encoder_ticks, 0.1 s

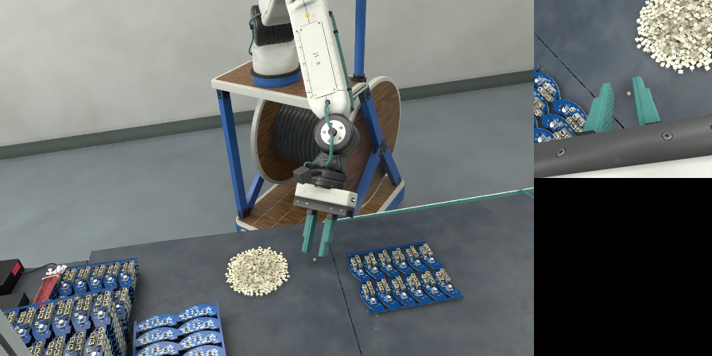R joints -47 54 81 -65 24 99, 854 513 33, 62 13 -77, 11 -99 -8, 24. Camera 1346 839 601, -63 -55 -56, -61 79 -10
1514,2665,2974,1308,2319,3169,24

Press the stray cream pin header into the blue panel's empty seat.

1519,2659,3009,1121,2278,3266,24
